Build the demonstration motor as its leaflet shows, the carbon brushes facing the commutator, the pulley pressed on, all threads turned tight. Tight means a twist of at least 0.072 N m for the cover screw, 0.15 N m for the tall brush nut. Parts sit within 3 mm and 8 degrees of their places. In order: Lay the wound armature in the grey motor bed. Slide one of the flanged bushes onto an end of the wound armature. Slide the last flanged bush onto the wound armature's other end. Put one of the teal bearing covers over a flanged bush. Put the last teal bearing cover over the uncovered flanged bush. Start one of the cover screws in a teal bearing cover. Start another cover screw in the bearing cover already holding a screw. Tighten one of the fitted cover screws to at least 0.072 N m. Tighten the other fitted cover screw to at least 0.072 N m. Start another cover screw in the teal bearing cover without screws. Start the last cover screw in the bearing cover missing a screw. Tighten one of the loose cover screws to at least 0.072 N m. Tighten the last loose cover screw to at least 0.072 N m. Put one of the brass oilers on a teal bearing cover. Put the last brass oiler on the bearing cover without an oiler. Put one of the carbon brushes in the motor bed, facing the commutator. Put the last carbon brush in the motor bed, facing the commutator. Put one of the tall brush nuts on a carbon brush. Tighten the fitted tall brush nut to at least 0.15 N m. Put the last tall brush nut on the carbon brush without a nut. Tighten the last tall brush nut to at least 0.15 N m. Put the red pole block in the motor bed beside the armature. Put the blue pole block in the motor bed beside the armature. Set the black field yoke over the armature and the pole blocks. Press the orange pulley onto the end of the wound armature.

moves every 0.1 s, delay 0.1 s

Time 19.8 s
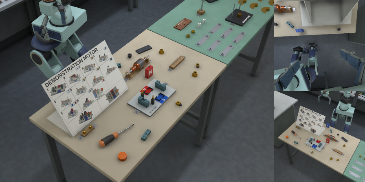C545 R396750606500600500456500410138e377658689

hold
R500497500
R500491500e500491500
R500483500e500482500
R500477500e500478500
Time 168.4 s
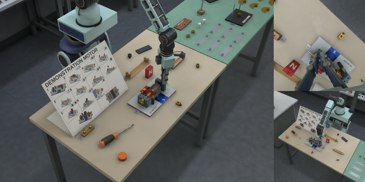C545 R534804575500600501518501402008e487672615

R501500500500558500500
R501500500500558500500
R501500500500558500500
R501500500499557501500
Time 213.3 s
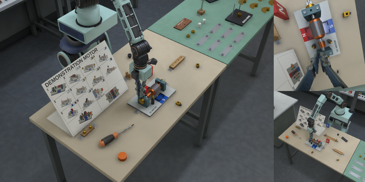C545 R502804552501600501568500427008e466670599

R501500501500558501500e521501514
R501500501500557500500
R501500501500557500500
R501500501500558500500
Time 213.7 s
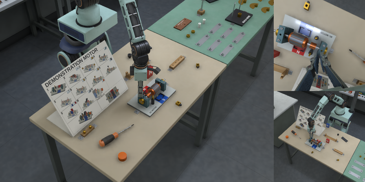C545 R502804552500600501488501401008e474670605

R501500501500558501500
R501500501501557501500
R501500501500557500500e519507513
R501500501500557500500
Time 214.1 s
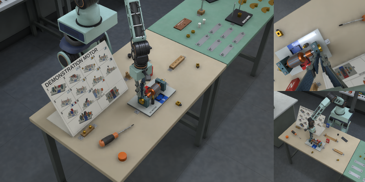C545 R502804552500600501415500447008e482672609

R501499501500558500500
R501499501500557500500
R501499501500557500500
R501499501500557500500
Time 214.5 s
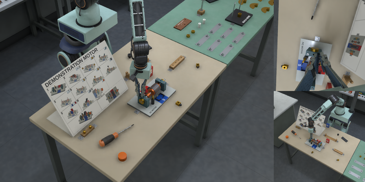C545 R502804552500600501405500532008e489675615

R501499501500557500500e519512513
R502499501500558500500
R502499501500558501500
R502499500500557500500
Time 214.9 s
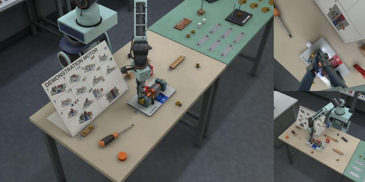C545 R502804552500600501464500593008e497680620

R502499500500557500500
R502499500500557500500
R502499500500554500500e513515510
R502499500500534500500
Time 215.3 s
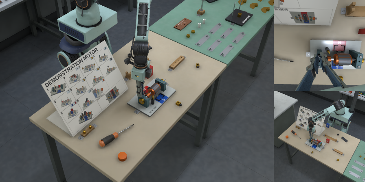C545 R502804552500600501548499588008e503685624

R502499500500512500500
hold
hold
R502499500500488499510
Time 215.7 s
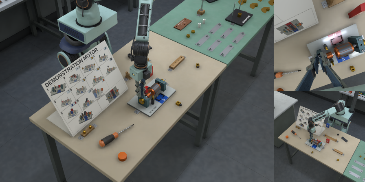C545 R502804552500600501573500569008e505688626

R502498500500474499508
R501498500500459500500
R499500501500447500500
R499500500500444500500
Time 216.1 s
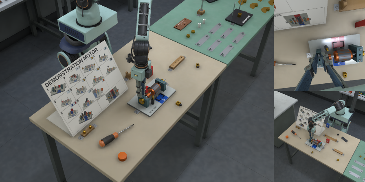C545 R503804552500600501543499590016e502685624

R499500500500442500500e487488491
R499500500500441500500
R499500500500443500500
R500500500500442500500
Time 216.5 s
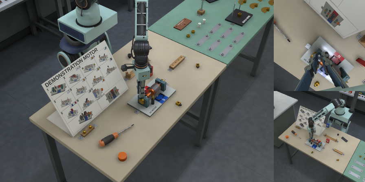C545 R502804552500600500459500591016e496679620

R500500500501442500500
R500499500501443500500
R500500500500443499500e485492490
R500500500500442499500
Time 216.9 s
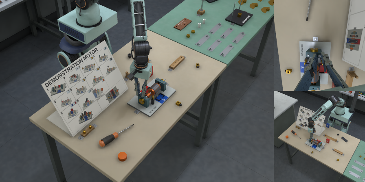C545 R502804552500600501403499526016e489675615

R500500501500443500500
R500499500500443500500
R499500500500443500500
R500500500500442500500
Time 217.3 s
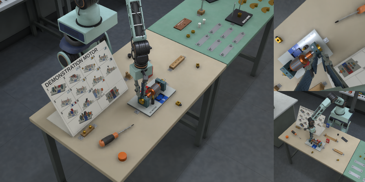C545 R502804552500600501419500442016e482672610

R500500500500443500500
R500500500500443500500
R500500500501442500500
R500500500501442500500
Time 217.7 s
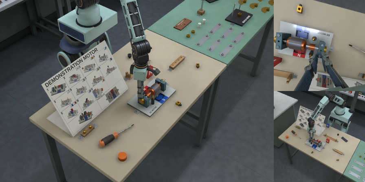C545 R502804552500600500493500400016e474670605

R500500500500442499500e485499490
R500500500500443499500
R500500500500443500500
R499500500500444500500
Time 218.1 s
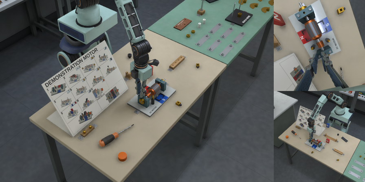C545 R503804552500600501573501432016e467670600

R499500500500442499500
R500501500500442499500
R500502500500447500500
R500501500500468500500
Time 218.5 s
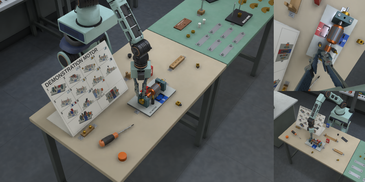C545 R502804552500600500597500522016e458671593

R500500500500488500500
hold
hold
R500500500501513500484
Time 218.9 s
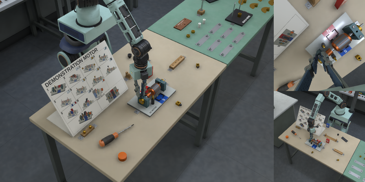C545 R502804552500600500591500542016e457671593

R500500500501526500500
R500500500500540500500
R501500500499552500500
R501500500500557501500e521496514
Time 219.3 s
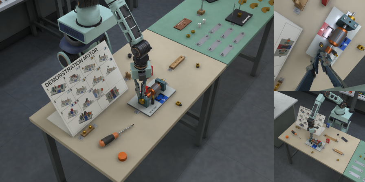C545 R502804552500600501600500506009e459671594

R500499500500558501500
R500499500500558501500
R500499500500558501500
R500499500500557501500
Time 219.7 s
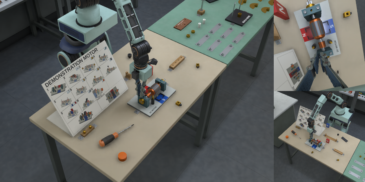C545 R502804552500600501569501427008e467670599

R500499500500557501500
R500499500500558501500
R500499501500557501500
R500499501500558501500e520504515
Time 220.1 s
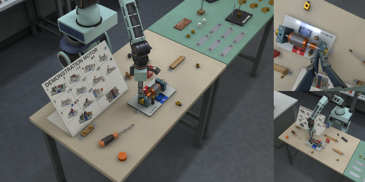C545 R502804552500600501488501401008e474670604

R500499501500558501500
R500499501500557501500
R500499501500557501500
R501499501500557500500
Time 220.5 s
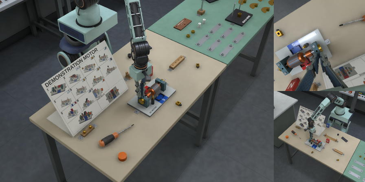C545 R502804552500600501415501447008e482672610

R501499501500557500500
R501499501500558501500
R501499501500558500500e519510513
R501499501500558500500
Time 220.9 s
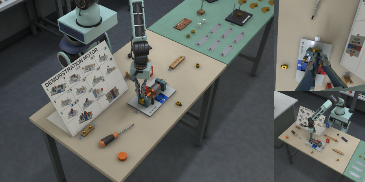C545 R502804552500600501405500531008e489675615

R501499501500557500500
R502499501501557500500
R502499501501557500500
R502499501500559500500
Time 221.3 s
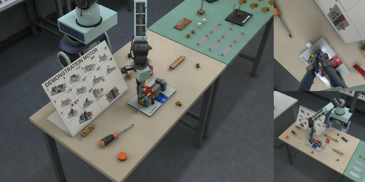C545 R502804552500600501463499593008e497680620

R502499500500558500500e516515512
R502499500501558500500
R502499500500554500500
R502499500500534500500
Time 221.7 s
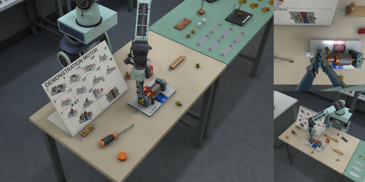C545 R502804552500600501549499587008e503686625

hold
hold
hold
R502499500500488500510
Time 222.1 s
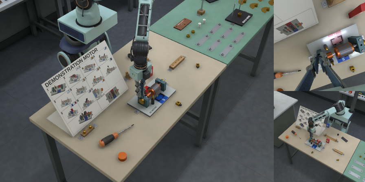C545 R502804552500600501573499569008e505688626

R502498500500474500508
R501498500500459499500
R499500500500448500500e489489492
R498500500500442500500
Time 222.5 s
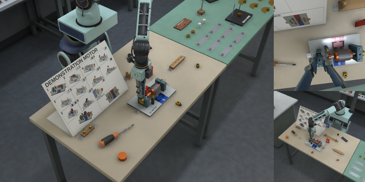C545 R503804552500600501544499590016e502685624

R499500501500443500500
R499500500500443500500
R500500500500443500500
R500500500501443500500e487491489
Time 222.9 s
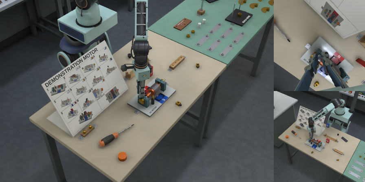C545 R502804552500600501458499591016e496679620

R500500500501443500500
R500500500500442499500
R500500500500443499500
R500500500500442500500
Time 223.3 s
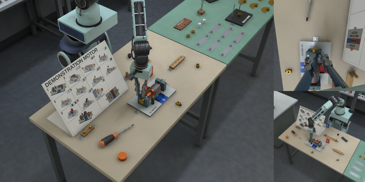C545 R502804552500600501403500526016e490675615

R500500500500444500500
R500500500500443500500
R499500500500443500500e485495490
R500500500500443500500
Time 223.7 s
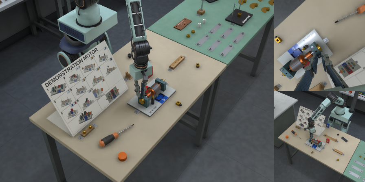C545 R502804552500600501419500442016e482672610

R500500500501442500500
R500500500501442499500
R500500500500443499500
R500500500500444500500
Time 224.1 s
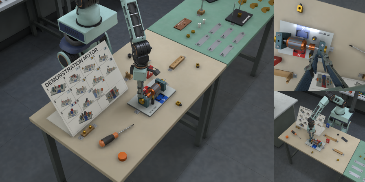C545 R502804552500600501494501400016e474670604

R500500500500442500500
R500500500500443499500e485500490
R499500500500442499500
R500500501500442500500
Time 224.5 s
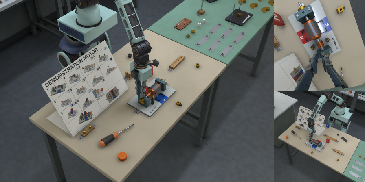C545 R502804552500600501572501431016e467670600

R500500500500443500500
R500501500500443500500
R500501500501448500500
R500501500501468500500
